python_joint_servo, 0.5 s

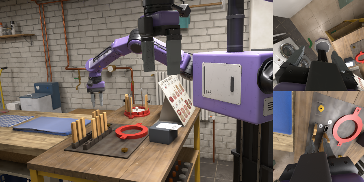R joints 123 7 -59 82 70 -78 67, 442 -593 179, -1 0 -100, -90 43 1, 32. L joints 149 22 40 70 4 -117 65, 536 211 436, 0 0 -100, 0 -100 0, 94. Torso joints 828. Base. Camera 849 697 494, -44 -88 -19, -89 46 -6
right.servo_j([2.151, 0.121, -1.027, 1.433, 1.220, -1.360, 1.177])
right.gripper.move(0.032)
left.servo_j([2.606, 0.385, 0.693, 1.224, 0.073, -2.050, 1.135])
left.gripper.move(0.094)
torso.move(0.828)
base.move(0.000, 0.000, 0.000)

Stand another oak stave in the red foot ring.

right.servo_j([2.031, 0.047, -0.925, 1.184, 1.264, -1.446, 1.874])
left.servo_j([2.606, 0.385, 0.693, 1.223, 0.074, -2.051, 1.135])
